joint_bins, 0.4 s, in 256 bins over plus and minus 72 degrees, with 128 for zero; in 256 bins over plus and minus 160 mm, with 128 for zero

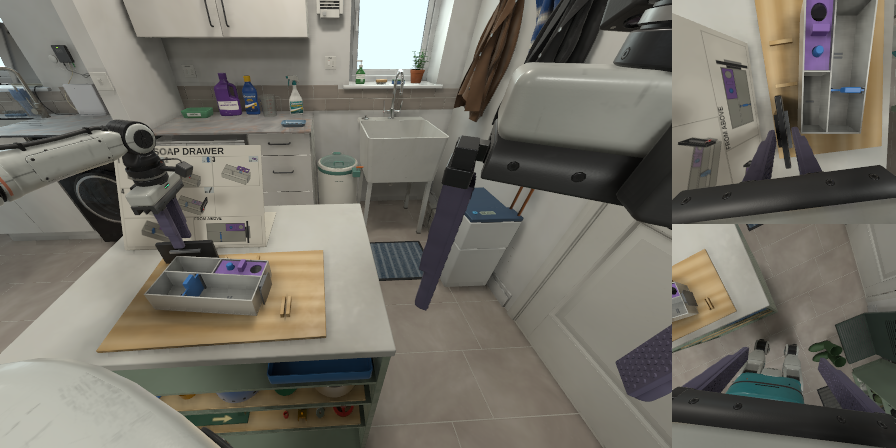R joints 131 20 -87 104 -48 97 -93, 302 -33 324, 0 0 -100, 0 -100 0, 128. L joints -38 94 37 77 93 -90 -67, 375 623 94, 0 0 -100, -84 -55 0, 30. Torso joints 373. Base. Camera 147 42 497, 70 38 -60, 48 -88 0

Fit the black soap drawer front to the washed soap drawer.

128 128 128 128 128 128 128 255 126 128 126 128 129 132 128 59 128 128 128 128
